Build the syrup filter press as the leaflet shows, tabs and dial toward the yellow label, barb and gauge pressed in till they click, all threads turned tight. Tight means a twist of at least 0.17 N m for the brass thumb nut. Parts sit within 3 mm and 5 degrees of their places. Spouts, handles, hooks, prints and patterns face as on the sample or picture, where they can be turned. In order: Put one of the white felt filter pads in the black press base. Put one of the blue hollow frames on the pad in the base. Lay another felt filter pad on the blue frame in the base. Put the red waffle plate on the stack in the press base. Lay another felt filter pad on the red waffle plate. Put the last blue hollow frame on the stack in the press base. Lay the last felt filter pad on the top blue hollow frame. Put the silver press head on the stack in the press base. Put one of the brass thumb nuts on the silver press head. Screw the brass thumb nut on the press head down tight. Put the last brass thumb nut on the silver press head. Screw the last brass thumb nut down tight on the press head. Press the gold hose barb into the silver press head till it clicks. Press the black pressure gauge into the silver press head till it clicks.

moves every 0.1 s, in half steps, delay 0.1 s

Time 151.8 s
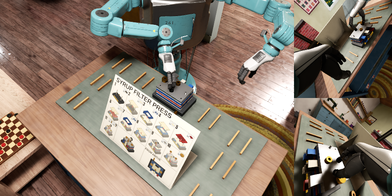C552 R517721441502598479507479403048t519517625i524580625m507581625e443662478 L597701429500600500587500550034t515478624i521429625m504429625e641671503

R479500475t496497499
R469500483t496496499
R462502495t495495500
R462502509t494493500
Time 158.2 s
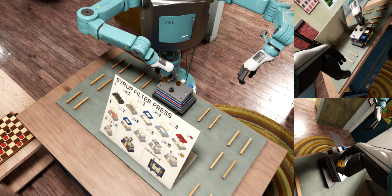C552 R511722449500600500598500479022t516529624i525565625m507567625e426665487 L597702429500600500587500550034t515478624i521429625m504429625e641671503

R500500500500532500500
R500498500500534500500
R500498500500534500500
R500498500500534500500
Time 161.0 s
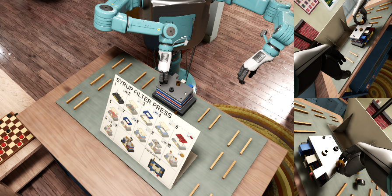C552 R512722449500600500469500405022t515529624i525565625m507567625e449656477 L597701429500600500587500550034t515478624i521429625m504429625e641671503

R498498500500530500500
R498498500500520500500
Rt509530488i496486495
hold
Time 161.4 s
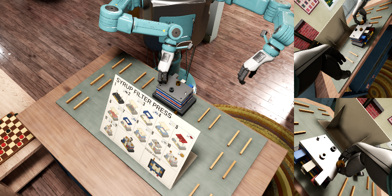C552 R512722449500600500451500413021t511529624i525564625m507567625e454656475 L597702429500600500587500550034t515478624i521429625m504429625e641671503

hold
R500500500t510530488m499484494
hold
hold
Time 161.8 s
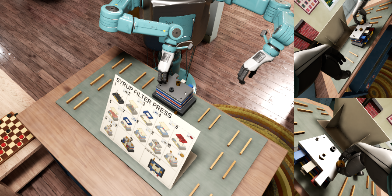C552 R512722449500600500450500413022t512529624i524565625m507567625e454656475 L597702429500600500587500550034t515478624i521429625m504429625e641671503

Rt510531488
R498500500500498500500t507519494i498491497m499490496
R498498502500494500500t501503500i500498500m500498500
R498498502502492500500t500499500i500501500m500501500
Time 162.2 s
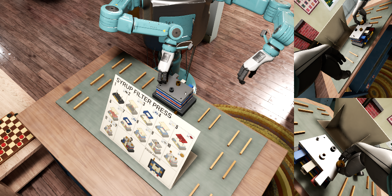C552 R512722449500600499451500413022t512529624i524565625m506567625e454656475 L597702429500600500587500550034t515478624i521429625m504429625e641671503

Rt500499500i500501500m501502500
Rt500499499i499502499m500502499
Rt500498500i499502500m500502500
Rt501492500i499507500m500507500
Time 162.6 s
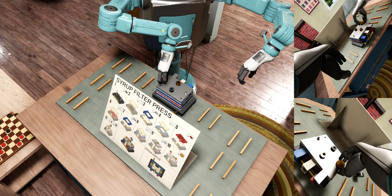C552 R512722449500600500454500411027t512526624i525568625m507570625e453656476 L597702429500600500587500550034t515478624i521429625m504429625e641671503

Ri499508500m500506500
Rt502495500i500506500m500503500
Ri500501500m500499500
hold
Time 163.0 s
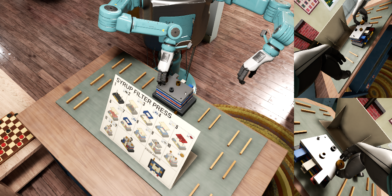C552 R512722449500600500454500411040t514520624i524575625m507575626e453656476 L597702429500600500587500550034t515478624i521429625m504429625e641671503

Rt501500500
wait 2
R500500500500488500500t500498500i500501500m500502500
R500500500500476500500
R498500500500460500500
R498500500500444500500
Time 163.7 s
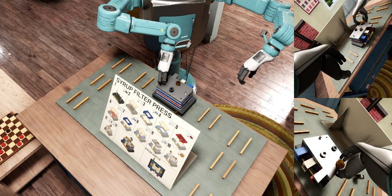C552 R512722449500600500461501408042t515518624i524575625m507575626e451656476 L597702429500600500587500550034t515478624i521429625m504429625e641671503

R498500500500426500500e435500526
R500500500500410500500
R500500500500400500500
R498500500500398498500e424512541
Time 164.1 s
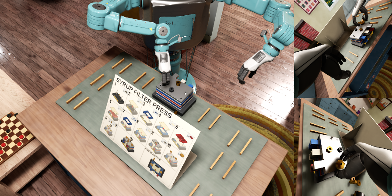C552 R512722449499600501511501401043t515518624i524575625m507576626e438656481 L597701429500600500587500550034t515478624i521429625m504429625e641671503

R498502500500404498500
R498500500500412498500e467494525
R500500498500420500500
R500498496500426498500
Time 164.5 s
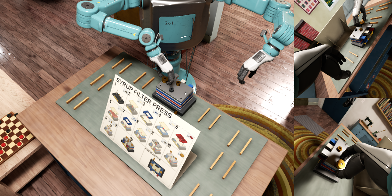C552 R511722449500600500572501430043t515518624i524575625m507576626e426658488 L597702429500600500587500550034t515478624i521429625m504429625e641671503

R500498498500436498500
R500500500500446500500
R500500502500462500500
R500500502500474500500t500501500m500498499
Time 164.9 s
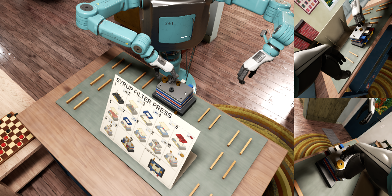C552 R511722449500600500595500469043t515518624i524575625m507576626e426661487 L597701429500600500587500550034t515478624i521429625m504429625e641671503

R500500500500486500500t500507500i500494500m500493499
Rt501512500i500489500m500488500
Rt500511500i500488500m500489500
Rt500510500i500490500
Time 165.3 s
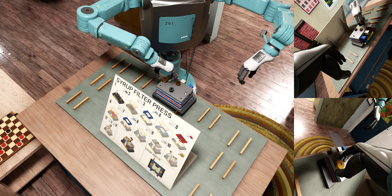C552 R512722449500600500598500481031t515524624i524570625m507569625e426664486 L597701429500600500587500550034t515478624i521429625m504429625e641671503

Rt501506498i499499499m499498498
Rt502518494i498494497m499493496
Rt503529488i498489495m499487493
Ri498487495
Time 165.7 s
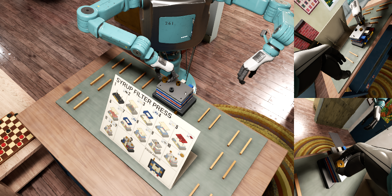C552 R512722449500600500598500481024t515527624i524566625m506566625e426664486 L597701429500600500587500550034t515478624i521429625m504429625e641671503

Rt503529489i498485496m499484494
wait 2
Rm500485494
hold
R500500500500504500500
R500500500500516500500
R500500500500528500500
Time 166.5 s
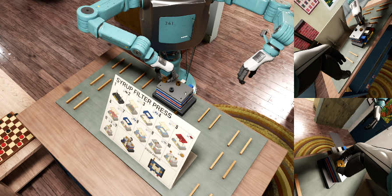C552 R512722449500600500598500480022t515528624i524564625m506565625e426664486 L597701429500600500587500550034t515478624i521429625m504429625e641671503

R500500498500534500500e498472508
R498500498500532500500
R498500498498524500500
R498500496500516500500
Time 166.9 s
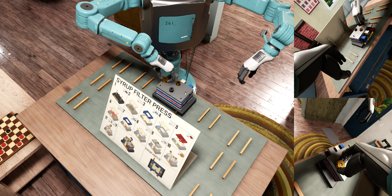C552 R512722449501600500592500461021t511529624i524563625m506567625e426659488 L597701429500600500587500550034t515478624i521429625m504429625e641671503

R498500496500512502500t509529489i497488496m499483493
R498500496500512502500
R498500496500514500500
R498500496500514500500
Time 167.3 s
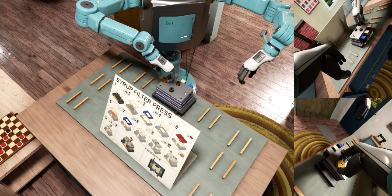C552 R512722449500600500588500452021t511529624i524563625m506567625e426658488 L597701429500600500587500550034t515478624i521429625m504429625e641671503

R498500496500512502500t510530488
R498500496500512502500
R498500496500512500500
R498500498500512500500
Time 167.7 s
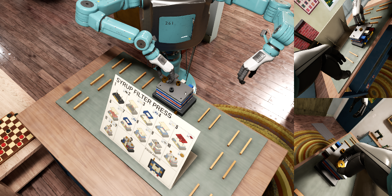C552 R512722449500600500584500445022t512528624i524563625m506566625e426657488 L597701429500600500587500550034t515478624i521429625m504429625e641671503

R498500498500514500500
R498500498500516502500
R496500498500524502500e508488498
R498500498500528502500
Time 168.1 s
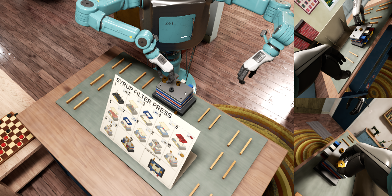C552 R512722449501600500579500438022t512529624i524564625m506567625e426657488 L597701429500600500587500550034t515478624i521429625m504429625e641671503

R498500498500524502500
R496500498500518500500t511530488i498487495
R498500500500494500500
hold
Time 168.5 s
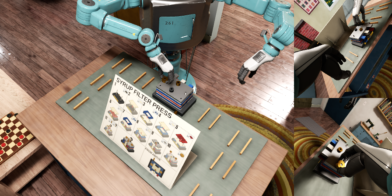C552 R512722449500600500568500427021t512529624i524563625m506567625e427655488 L597702429500600500587500550034t515478624i521429625m504429625e641671503

hold
R500500500
hold
R500500500500504500500
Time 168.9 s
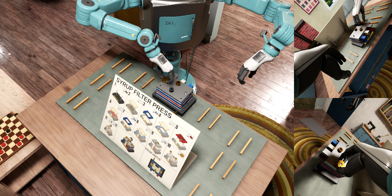C552 R512722449500600500572500431021t513529624i524564625m506567625e427655488 L597701429500600500587500550034t515478624i521429625m504429625e641671503

R498500498500512500500
R496500498500516500500
R496500498500518500500
R498500498500516500500t511530488
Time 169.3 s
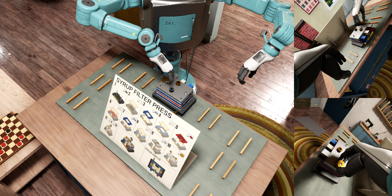C552 R512722449501600500567500426021t513529624i525564625m506566625e427655488 L597701429500600500587500550034t515478624i521429625m504429625e641671503

R498500498500512502500
R498500498500510502500
R498500498500508500500
R498500498500508500500
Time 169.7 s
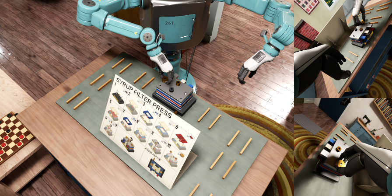C552 R512722449500600500562500421021t513529624i525564625m505566625e428655487 L597701429500600500587500550034t515478624i521429625m504429625e641671503

R498498498500508500500t512529488i496486495
R498500498500508500500
R498500498500508500500
R498500498500508500500
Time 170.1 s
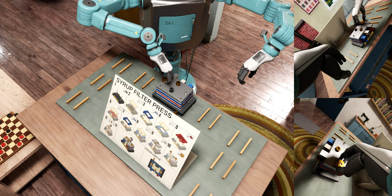C552 R512722449500600500559500419021t515529624i525564625m505565625e428655487 L597701429500600500587500550034t515478624i521429625m504429625e641671503

R498500498500508500500
R500500500500508500500
hold
R498500498500508500500
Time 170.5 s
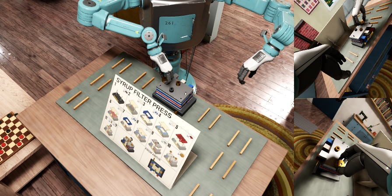C552 R512722449500600500555500417021t516529624i524564625m505565625e429655487 L597701429500600500587500550034t515478624i521429625m504429625e641671503

R498500498500514500500e510492496
R498500498500516500500
R498500500500512502500t508529488i497485494
R498500500500510502500
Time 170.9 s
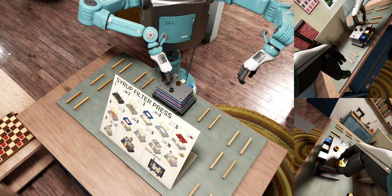C552 R512722449500600500549500413021t516529624i524564625m505565625e430655486 L597701429500600500587500550034t515478624i521429625m504429625e641671503

R498498498500508500500
R498498498500508500500
R498498498500508500500
R498500498500508500500
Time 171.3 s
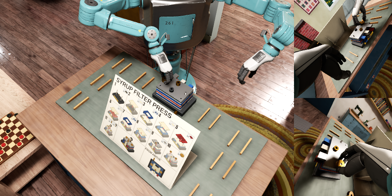C552 R512722449500600500545500411021t516529624i525564625m505565625e431654486 L597702429500600500587500550034t515478624i521429625m504429625e641671503

R498500498500508500500
R498498500500508500500
R498498498500508500500
R498500498500508500500
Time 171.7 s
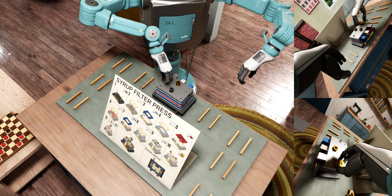C552 R512722449500600500541500409021t515529624i525564625m505565625e431654485 L597702429500600500587500550034t515478624i521429625m504429625e641671503

R500500500500498500500
hold
hold
hold
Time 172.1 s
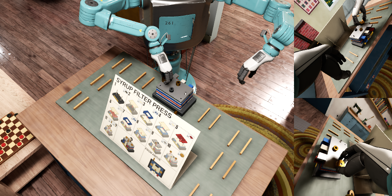C552 R512722449500600500542500409021t516529624i525564625m505565625e431654485 L597701429500600500587500550034t515478624i521429625m504429625e641671503

hold
R498500500500508500500
R498498500500514500500
R498498498500518500500t507529489i496484495
R498498498500518500500
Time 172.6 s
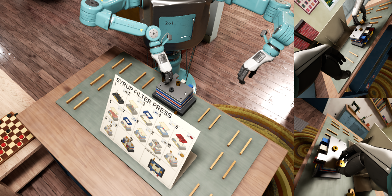C552 R512722449500600500538500407021t515529624i525564625m505566625e432654485 L597702429500600500587500550034t515478624i521429625m504429625e641671503

R498498498500516502500
R496500498500512502500
R496500500500508500500
R500500500500498500500t511530488
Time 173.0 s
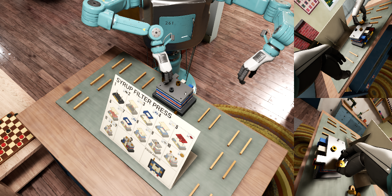C552 R512722449500600500530500405021t513529624i525563625m505566625e434654484 L597702429500600500587500550034t515478624i521429625m504429625e641671503

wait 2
R498500500
hold
R498500500500500500500t507520494i497490497m500489496
R498500500500492500500t502505499i499498499m500497499
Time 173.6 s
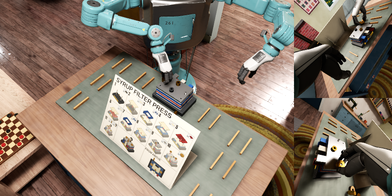C552 R512722449500600500532500405021t513529624i525563625m505566625e434654484 L597702429500600500587500550034t515478624i521429625m504429625e641671503

R498500500500488500500t500499500i500501500m500501500
Rt500499500i500501500m500501500
R500500500500498500500t500498500i500501500m500501500
Rt500498500i500502500m500502500
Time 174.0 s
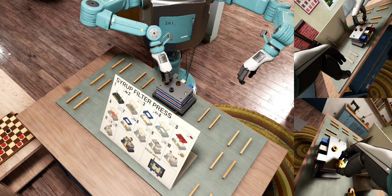C552 R512722449500600500537500407025t513527624i525565625m505568626e432655484 L597701429500600500587500550034t515478624i521429625m504429625e641671503

Rt501493500i499507500m500507500
Ri499509500m501509499
Rt501495500i499507500m501505500
Rt501498500i500502500m501501500
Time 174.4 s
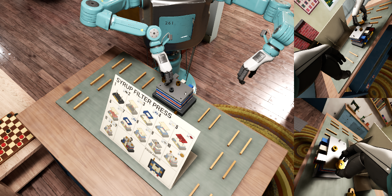C552 R512722449500600500537500407039t514520624i524573625m505575625e432655484 L597701429500600500587500550034t515478624i521429625m504429625e641671503

R500500500
hold
Rm500499500
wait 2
R500482500t500498500i499503500m500502500
R496466500500498500500
R482460495500492500500
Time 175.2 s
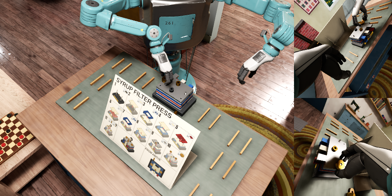C552 R512721449500600500537500407041t515519624i524574625m506574625e432654485 L597702429500600500587500550034t515478624i521429625m504429625e641671503

R460468490500484500500
R425484485500478500500e430508553
R395496482500474500500e413522571
R375504479502474500500e413532581
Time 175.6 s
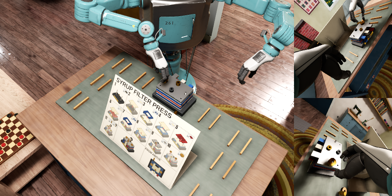C552 R504715447500600500547500412044t515517624i523577625m506576625e423653492 L597702429500600500587500550034t515478624i521429625m504429625e641671503

R369508477500478500500
R369514477500480500500
R373522477500482502500
R397542476500486502500
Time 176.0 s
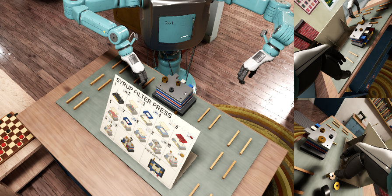C552 R477716442501600500560500420044t515517624i523577625m506576625e407661508 L597702429500600500587500550034t515478624i521429625m504429625e641671503

R425564477500488502500
R459576480500490502500
R481574485500492502500
R494556492500494502500e509506482
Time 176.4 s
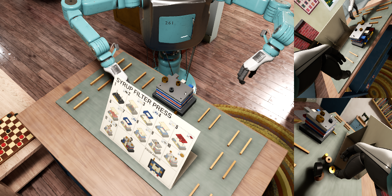C552 R461728438501600500567500426044t514517624i523577625m506576625e403668513 L597702429500600500587500550034t515478624i521429625m504429625e641671503

R498534496
R500516498498498500500
hold
hold
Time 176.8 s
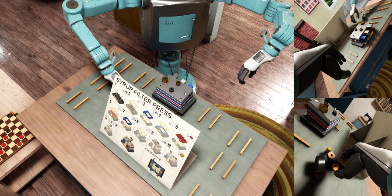C552 R460736437500600500569500428044t515517624i523577625m506576625e404669511 L597701429500600500587500550034t515478624i521429625m504429625e641671503

hold
hold
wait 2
R502516498
R504530496
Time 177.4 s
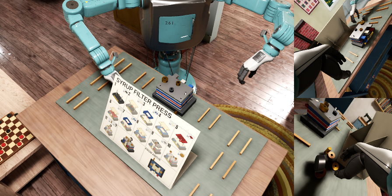C552 R460736436500600500569500428044t515517624i523577625m506576625e404669511 L597701429500600500587500550034t515478624i521429625m504429625e641671503

R502538496
R502538496
R502532498
R500522500
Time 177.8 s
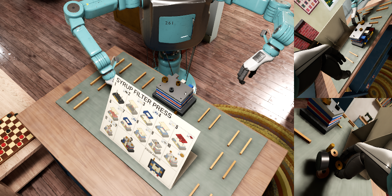C552 R460744436500600500569500428044t515517624i523577625m506576625e405671508 L597701429500600500587500550034t515478624i521429625m504429625e641671503

R498512500
hold
hold
Rt501503500i500498500m500497500
Rt501508500i500492500m500491500
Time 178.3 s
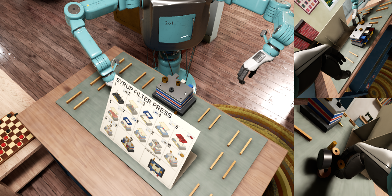C552 R460746436500600500569500428044t515517624i523577625m506576625e406672508 L597701429500600500587500550034t515478624i521429625m504429625e641671503

Rt500512500i500488500m500488500
Rt500511500i500488500m500488500
Rt500509500m500495500
Rt500501499i500500499m500499499
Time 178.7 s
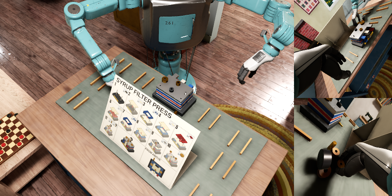C552 R460746436500600500569500428026t515526625i524567626m506566626e406672508 L597701429500600500587500550034t515478624i521429625m504429625e641671503

Rt501507498i500498499m500497498
Rt501511496i499495498m500494497
Rt501512497
Rt501513497i499493498m500493497
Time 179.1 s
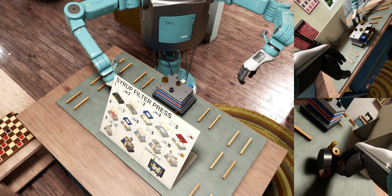C552 R460746436500600500569500428025t515527624i524567625m506566625e406672508 L597702429500600500587500550034t515478624i521429625m504429625e641671503

hold
Rm500493498
hold
hold
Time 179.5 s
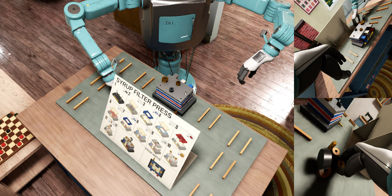C552 R460746436500600500569500428024t515527624i524566625m506565625e406672508 L597701429500600500587500550034t515478624i521429625m504429625e641671503

R500482500
R502462500
R504436500
R508422504e493474514
